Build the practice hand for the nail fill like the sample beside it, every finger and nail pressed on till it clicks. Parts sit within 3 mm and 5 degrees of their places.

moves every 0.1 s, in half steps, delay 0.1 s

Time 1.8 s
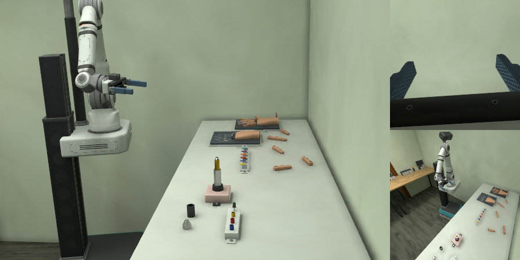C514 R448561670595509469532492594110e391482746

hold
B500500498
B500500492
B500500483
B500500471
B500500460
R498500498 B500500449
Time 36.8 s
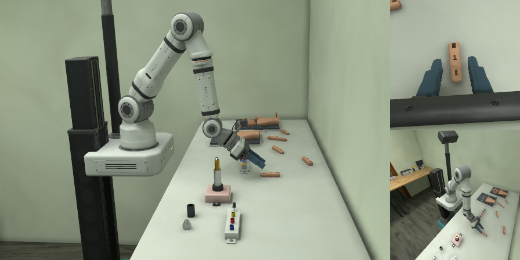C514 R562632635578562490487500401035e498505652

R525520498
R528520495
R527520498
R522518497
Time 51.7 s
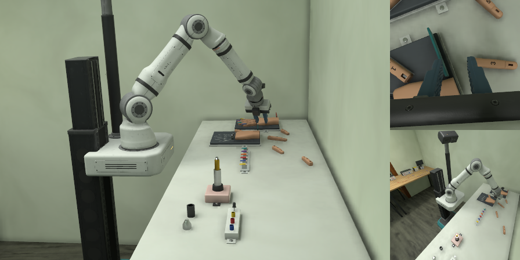C514 R578621760521582553593499464032e504507707

R513502494496462499500
R511502494494462500500
R511504494493462498500
R513504496493462498500
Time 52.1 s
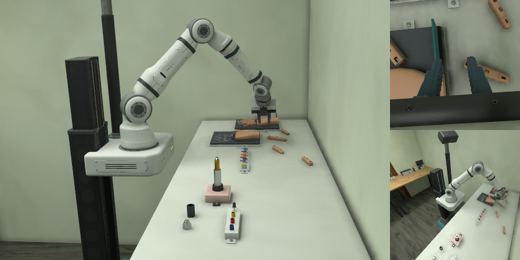C514 R580622759507584554600498491032e510512706

R515504493493462498500
R515504493491462499500
R513504494491462499500
R513506496491462499500
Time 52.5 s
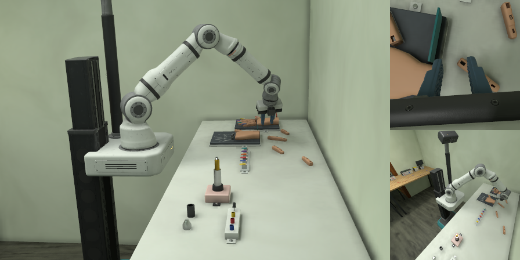C514 R583623758494587549598497518032e515518707

R513506496491462499500
R513506496491462499500
R515506495491462499500
R515508493492464496500
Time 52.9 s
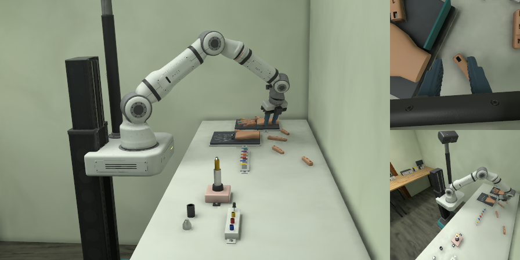C514 R586624757482590540589498545032e520526709

R516510493492464496500
R515508493493464498500
R515510495495466497500
R515510495495470497500
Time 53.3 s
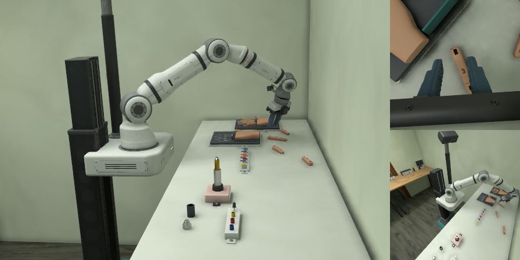C514 R590626756474592530575499566032e525534712

R513508494497474497500
R511508496497478499500
R511510496497482499500
R513510496497486499500
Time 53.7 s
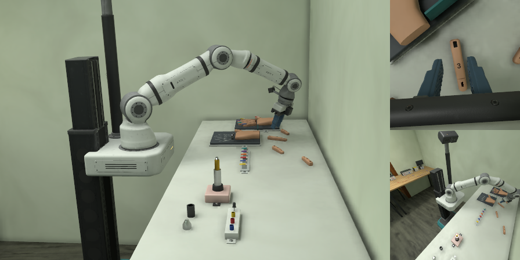C514 R592628755471593523562500579032e527540713

R511510494499490498500
R509506495500494500500
R505504496500496500500
R504504499
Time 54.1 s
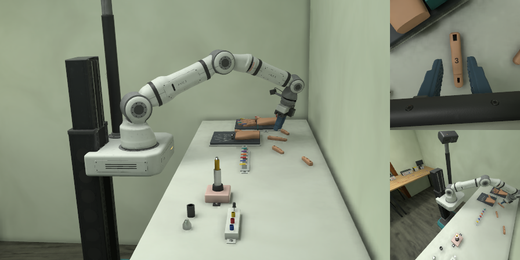C514 R595629754470593521556500583032e529544714

hold
hold
hold
R497506503
R494516506
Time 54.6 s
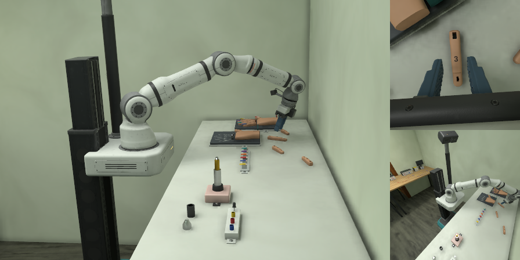C514 R595630754470593520556500583032e529544714

R490526508500502500500
R489530510
R485528511
R485526511
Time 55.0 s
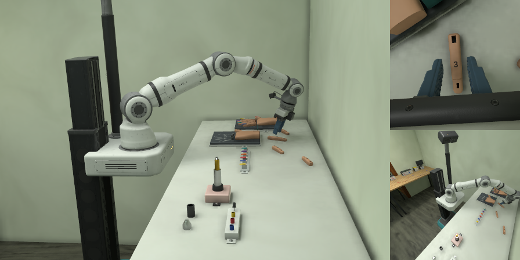C514 R593635755470593521557500582032e529545715

R484524509
R488518508
R492512507
R495508504
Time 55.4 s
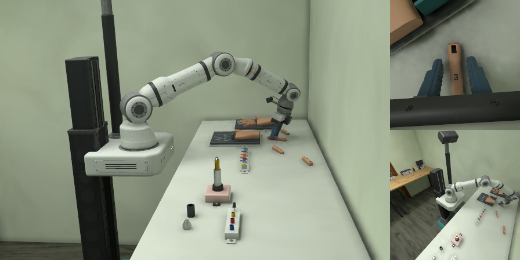C514 R590640757470593521557500582032e528545716

hold
hold
hold
R498498501502500499468
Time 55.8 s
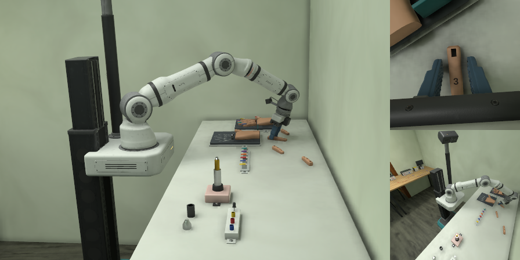C514 R589641758470593521557500582032e528545716

hold
R500500500
hold
hold
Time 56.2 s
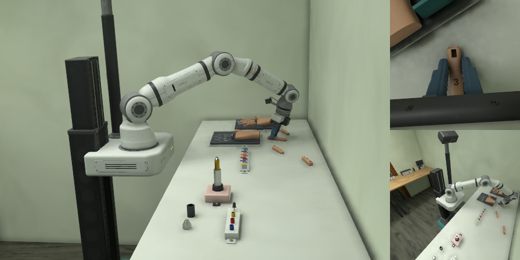C514 R589640758470593522557499582017e528545716

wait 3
R500492500
R500482500
R498468501500504500500
R496460499500510500500
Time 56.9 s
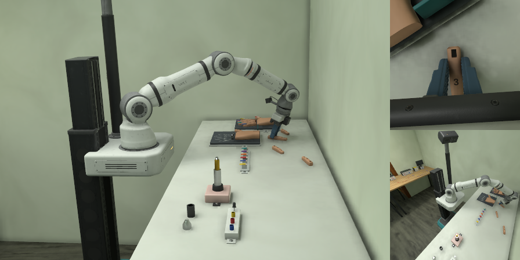C514 R589638758470593521557499582017e528543716

R496460499500516500500
R496462499501520502500
R492466501501526502500
R490466501501530502500
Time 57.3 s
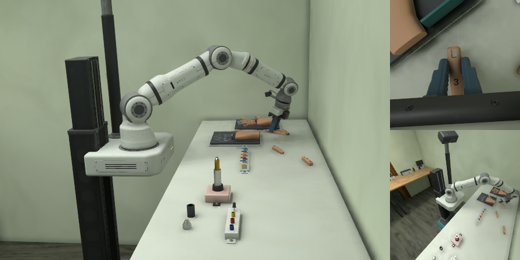C514 R589630758473593525566499575017e525535714

R485466501498534501500
R483466499498536501500
R479470501500538500500
R479472500500538500500
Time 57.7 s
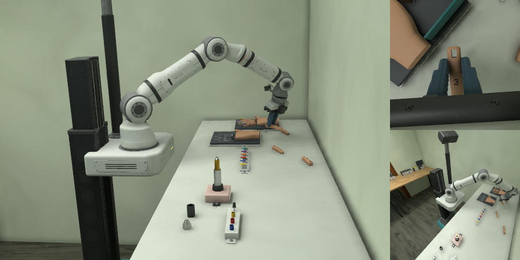C514 R585624758479593530583500556017e519525712

R477476501500538500500
R475480502498538501500
R473484502498538501500
R473486502498538501500
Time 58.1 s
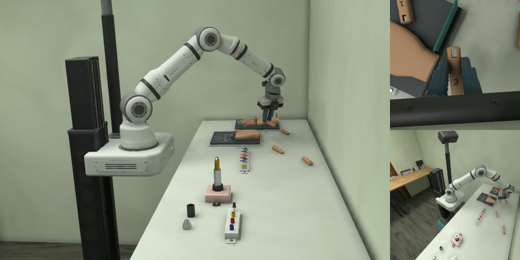C514 R581620758487593534594500535017e514517710

R475488502498538501500
R475488502497538499500
R473490502496538499500
R473492500496538499500
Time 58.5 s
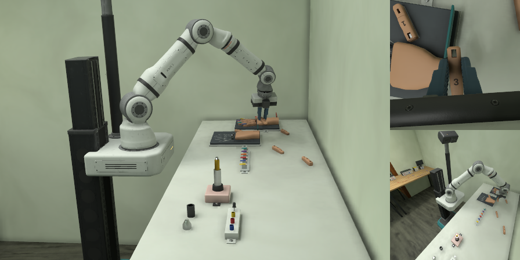C514 R576617758498594535600500504017e504508710

R473494500496538499500
R475496502497538499500
R475496502497538497500
R475498502497538497500
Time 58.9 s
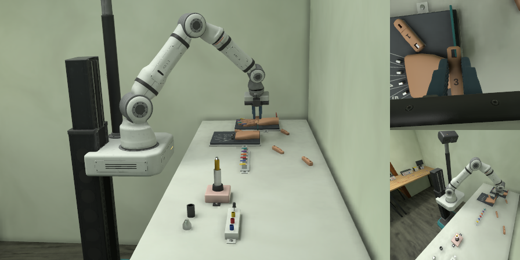C514 R570616759508595531597499477017e497502710

R473498502497538497500
R473498502497540497500
R473500502499540496500
R473500500499538498500
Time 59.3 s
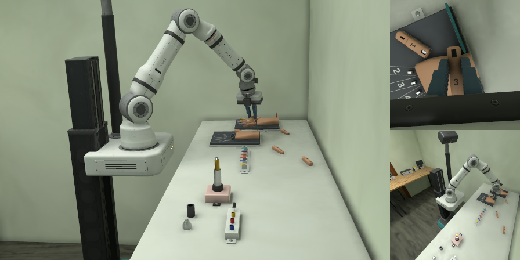C514 R565616759519595525587496451017e491498711

R471500501501538497500
R471500501501538497500
R471502501504540499500
R473502502506540500500
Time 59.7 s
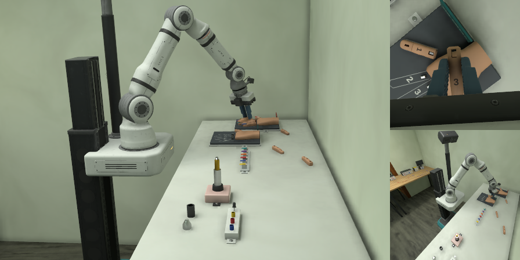C514 R559616759527594520571495429017e485496712

R473502502507540502500
R471504501506538504500
R471504501506538504500
R471504501504540505500
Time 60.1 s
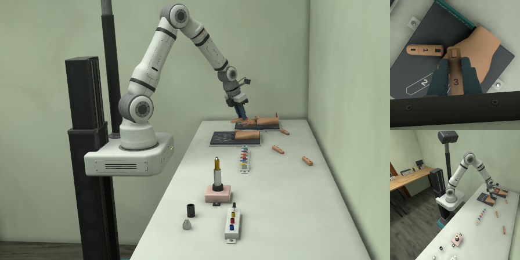C514 R553617759530594516549499413017e482494713

R471504501504540505500
R471506501501540504500
R469508502501538502500
R467508502498538501500
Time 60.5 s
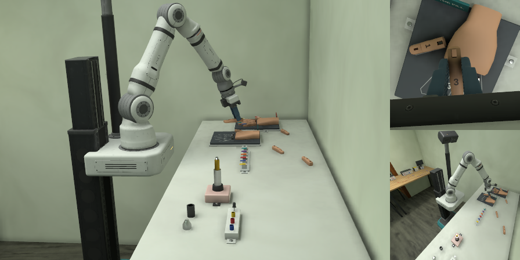C514 R547618760532595509522501403017e479494715

R465510501497540499500
R467512502499538498500
R467514502499534498500
R469512502499532498500
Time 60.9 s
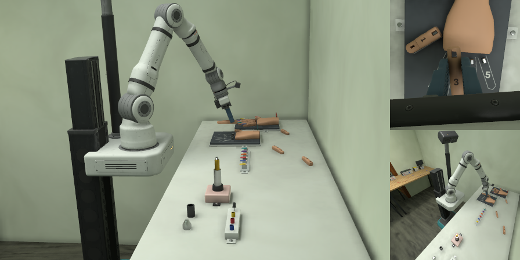C514 R540620760534594499496500400017e476494719

R471512501499528498500
R475514500501522497500
R477516501501516497500
R477514501501514497500
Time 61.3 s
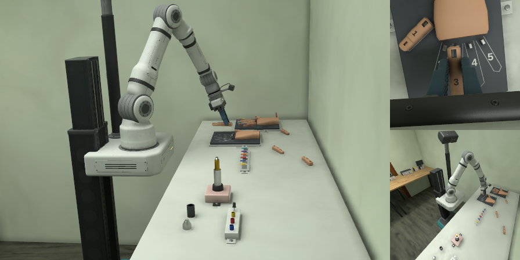C514 R535623760534594493478500402017e475495722

R480512502500508500500
R485510501500504500500
R492508501
R494504500
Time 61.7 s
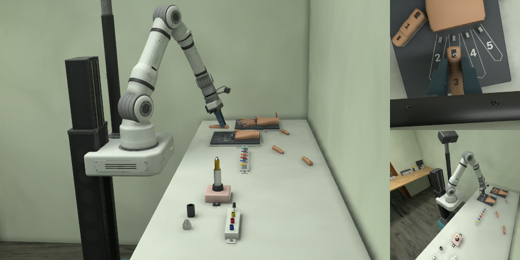C514 R531625760535593491473501404017e475495724

R496502499
hold
hold
R508504499498500501500
